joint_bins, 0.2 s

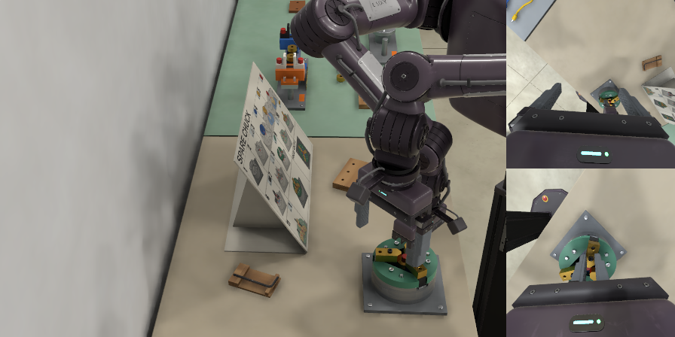R joints 102 1 -132 117 -48 -7 -74, 295 -21 111, 0 0 -100, 100 6 0, 15. L joints 124 19 -116 92 -75 32 159, 506 82 367, 0 0 -100, 0 -100 0, 110. Torso joints 887. Base. Camera 1168 626 1161, -47 -64 -61, -78 63 -5

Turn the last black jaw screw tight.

129 127 128 128 129 129 121 0 128 128 128 128 128 128 128 255 128 128 128 128
